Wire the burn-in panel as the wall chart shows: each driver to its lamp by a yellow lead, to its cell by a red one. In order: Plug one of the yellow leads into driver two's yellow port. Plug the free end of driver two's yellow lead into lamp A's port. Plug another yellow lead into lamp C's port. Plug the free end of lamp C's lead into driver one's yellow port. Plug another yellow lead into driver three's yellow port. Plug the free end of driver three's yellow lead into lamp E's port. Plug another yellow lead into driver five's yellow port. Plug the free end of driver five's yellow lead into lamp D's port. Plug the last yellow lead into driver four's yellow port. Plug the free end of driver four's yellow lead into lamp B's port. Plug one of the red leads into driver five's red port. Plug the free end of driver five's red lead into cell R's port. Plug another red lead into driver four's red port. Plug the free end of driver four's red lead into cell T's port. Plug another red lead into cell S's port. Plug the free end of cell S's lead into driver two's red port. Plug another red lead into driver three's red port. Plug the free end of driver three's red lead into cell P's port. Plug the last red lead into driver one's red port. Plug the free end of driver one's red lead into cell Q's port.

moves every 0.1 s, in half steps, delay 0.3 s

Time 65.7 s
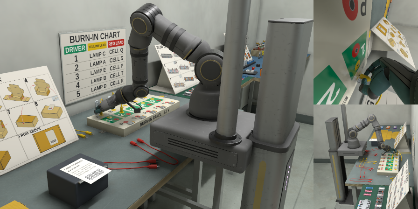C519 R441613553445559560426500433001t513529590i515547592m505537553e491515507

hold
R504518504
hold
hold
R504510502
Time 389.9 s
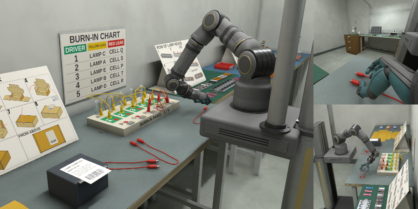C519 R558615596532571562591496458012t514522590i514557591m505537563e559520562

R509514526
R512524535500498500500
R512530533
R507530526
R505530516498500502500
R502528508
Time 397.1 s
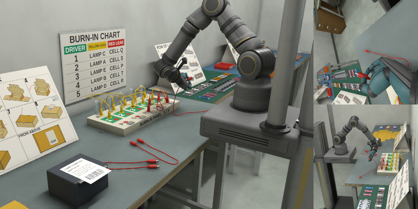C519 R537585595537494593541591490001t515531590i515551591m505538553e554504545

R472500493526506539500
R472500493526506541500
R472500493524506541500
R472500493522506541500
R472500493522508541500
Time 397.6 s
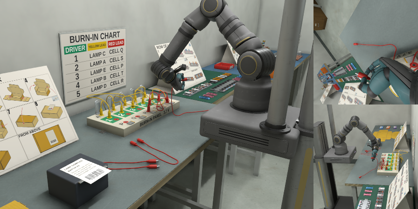C519 R532585594545487588513599508001t515531590i515551591m505538553e552504544

R472498493520506543500
R472498493518506543500
R474498493518506543500
R474498493516506543500
R474498493516508545500e502496498
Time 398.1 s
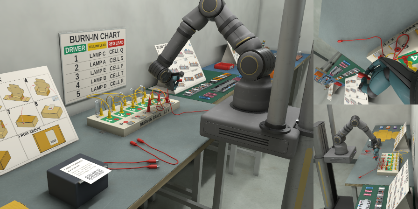C519 R526585592554488583483595525001t515531590i515551591m505538553e551504542

R472498493514506545500
R472498493512506545500
R474498493510506546500
R474496493508506548500
R474494493508506548500
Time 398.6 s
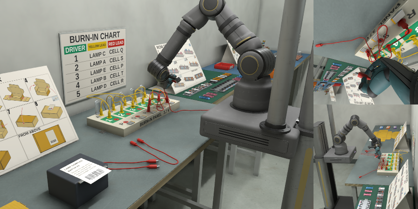C519 R520585590561497579455581538001t515531590i515551591m505538553e551503540

R474494493506506548500
R476492493506506546500
R478490493504506546500
R480490493504506546500
R482490495502506548500
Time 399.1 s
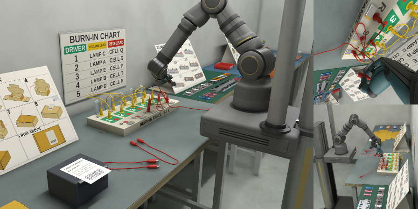C519 R514585588563514577432558545001t515531590i515551591m505538553e552501538

R480496495500506548500
R482508495498506548500
R484528495496506546500
R490548498496508546500
R496564500494508546500e487526527
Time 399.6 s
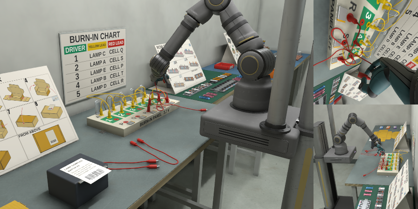C519 R509584587558533574419531549001t515531590i515551591m505538553e554498536

R500570502494506544500t501509495i502491495
R504564502494504534500t501510495i502490495
R504552502495502524500t501512494i502489494
R504538502t502513493i502488494
R504524502t501511494i502490495
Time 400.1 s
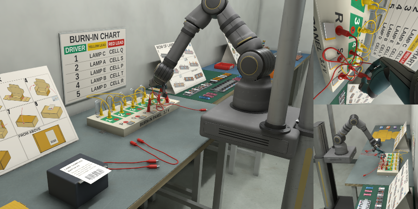C519 R507596586547554570416504553001t515531590i515551591m505538553e553501540

R502512500500500502500t501507497i501493497
Rt501505497i501494497
hold
hold
hold
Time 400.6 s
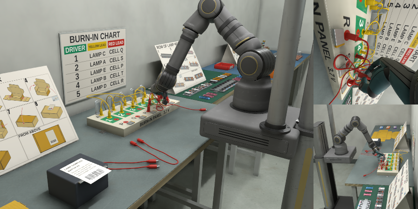C519 R508603586543558569416498554001t515531590i515551592m505538553e550505543

hold
R500500502t500507497
Ri501494497
R496504498
R490510494t501507496i501493497
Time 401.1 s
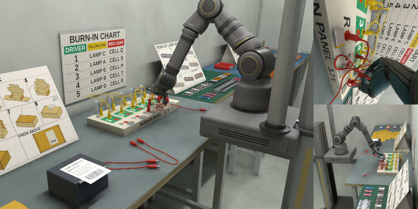C519 R508603586543558569416498554001t515531590i515551591m505538553e550506543

R486518493
R486524495
R490526496
R494526498
R498522500
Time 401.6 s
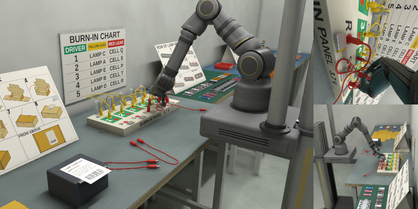C519 R506605585543558569416498554001t515531590i515551591m505538553e549507543

R498516502
R498508508
R499504512
R499500520
R499500522
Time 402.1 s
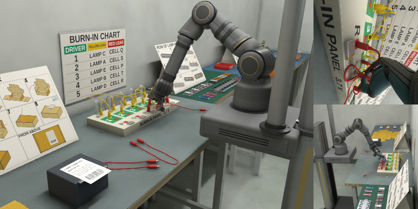C519 R505610585543558569416498554001t515531590i515551591m505538553e545511544

R499500524
R499500522
hold
R500498500
R501498488t501508496
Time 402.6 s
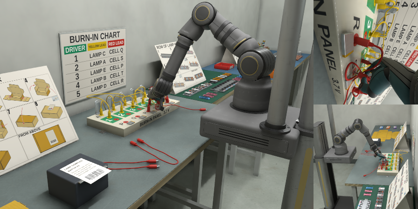C519 R505610589543558569416498554001t515531590i515551591m505538553e546512545

R501498480t501509496i502492496
R501498478
R501498480
R501498486
hold
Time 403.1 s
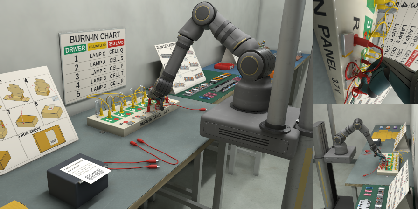C519 R505610588543558569416498554001t515531590i515551591m505538553e546512545

hold
hold
R498500500500500504500
R498500498502500508500
R500502498504500508500
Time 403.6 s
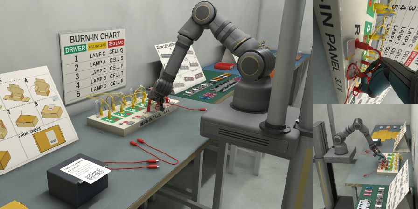C519 R505610585543558569416498554001t515531591i516551592m505538553e545511544

R500502498504500506500
hold
R500502500
R500504502
R502508502
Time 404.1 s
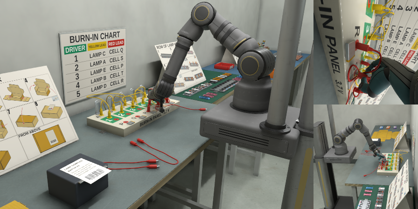C519 R504610585540559570416493554001t515531591i516551592m505538553e545512544

R500510500t501509495i501491496
R500512498t502510494i501490495
Rt502511494i501489494
Rt503512493i502488493
Rt503513493
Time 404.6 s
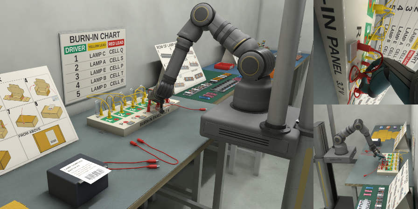C519 R504611585540559570416493554001t514531590i516551592m505538553e544513545

hold
hold
hold
hold
hold
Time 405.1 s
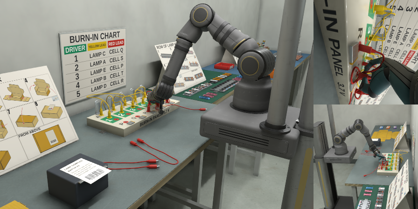C519 R504611585540559570416493554000t513532590i520551592m505538553e544514545

R506506500
R508508500t504517489i498483489
R508510502t505518488i499482488
R508510502
R506508504t506518488i503481487
R504508502
hold
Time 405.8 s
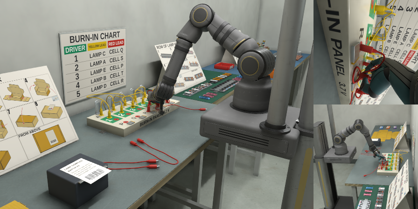C519 R505612584540559570416493554000t512532590i517552592m505538553e543514545

hold
R502510502
R502512502
R502514502
R502514500
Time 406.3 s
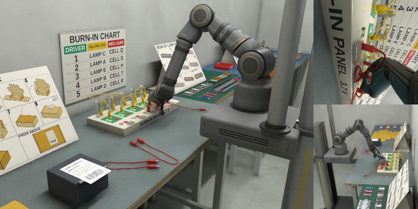C519 R505612584540559570416492554000t512532590i515552592m505538553e543514545

R502516500
hold
hold
R502510502
hold
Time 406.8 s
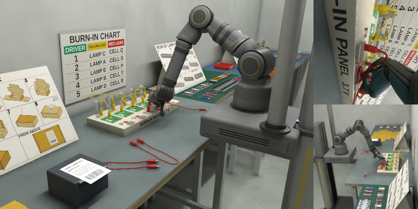C519 R505614585540559570416492554000t511532589i515552592m505538553e543515545

hold
R502504500
R500500498
R500496498
R500494498
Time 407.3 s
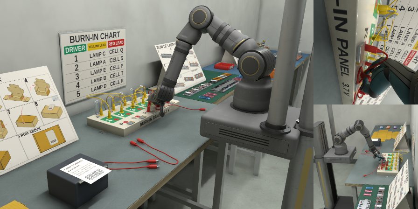C519 R505614585540559570416492554000t511532589i515552592m505538553e543515545

hold
hold
hold
R500498500
hold
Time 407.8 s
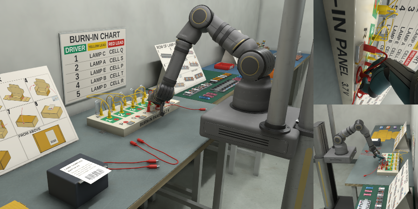C519 R505613584540559570416493554000t513532590i515552592m505538553e543515545

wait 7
Rt504516490i504483489m500500501
Rt503505497i502492495m500499504
Rt502494500i500502499m500499509
R500500500t501490502i499505500
Rt501489502i499506500m500500506
Rt500493500
Rt500498499i500501500
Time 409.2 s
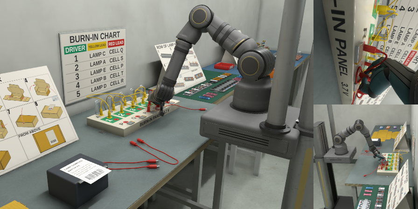C519 R505613584540559570416493554002t514530590i515552591m505536558e543515545

hold
R500494498t500501500
R498484496
R493468488
R491448484
R489426481
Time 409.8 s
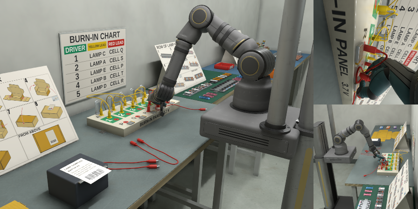C519 R505613584540559570416493554012t514522590i514557592m505537562e543515545

R489404483
R493400486500502498500
R500406494502504492500
R508432500503506482500
R512458501505510470500
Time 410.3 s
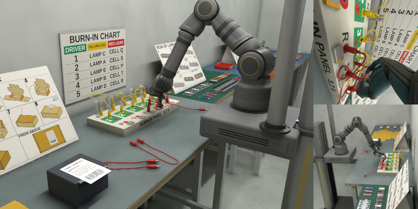C519 R503601581540559570416493554012t514522590i514557592m505537562e547506540

R516482501506512462500
R522496501506514456500
R526502499504514454500
R530504499500514454500
R532504494498514454500
